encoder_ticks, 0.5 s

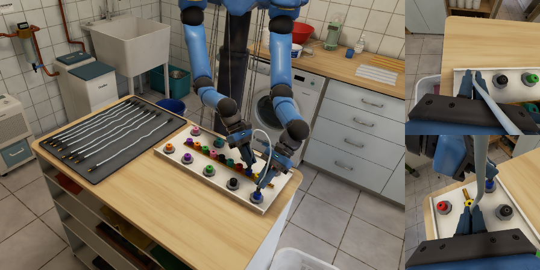R joints -26 41 69 18 -69 156, 698 154 88, 46 54 -71, 76 -65 0, 8. L joints 7 49 55 32 -72 134, 810 194 91, 55 -43 -71, -61 -79 0, 10. Torso joints 626. Base. Camera 1554 90 820, -79 -12 -60, -18 98 5
1756,2514,2834,2253,1263,3821,8,2127,2601,2676,2408,1231,3573,10,626,0,0,2048

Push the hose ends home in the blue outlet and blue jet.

1759,2528,2795,2258,1275,3813,8,2124,2657,2506,2420,1295,3532,8,625,0,0,2048
